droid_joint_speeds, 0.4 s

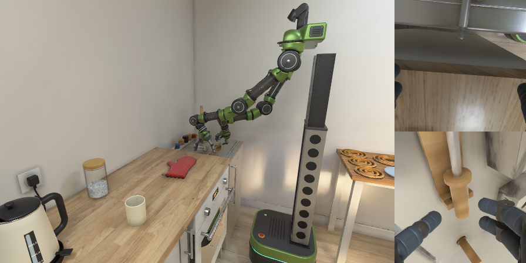R joints -31 22 59 -11 -101 49, 564 -58 927, 46 -46 -76, 85 -4 53, 41, tips 0 -30 146, 12 28 147, -12 28 147. L joints 0 39 37 0 -116 0, 601 221 945, 0 0 -100, -100 0 0, 126, tips 0 75 145, 12 -74 147, -12 -74 147. Torso joints 816. Base. Camera 58 1584 1513, 39 -88 -28, -92 -40 -1

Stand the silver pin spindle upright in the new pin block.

[0.03, 0.10, -0.26, 0.00, 0.16, 0.00, 0.75, 0.000, 0.021, -0.005, 0.000, -0.016, -0.003, 0.000, -0.016, -0.003, 0.00, 0.01, -0.01, 0.00, 0.01, 0.00, 0.00, 0.000, 0.000, 0.000, 0.000, 0.000, 0.000, 0.000, 0.000, 0.000, 0.000, 0.000, 0.000, 0.000]
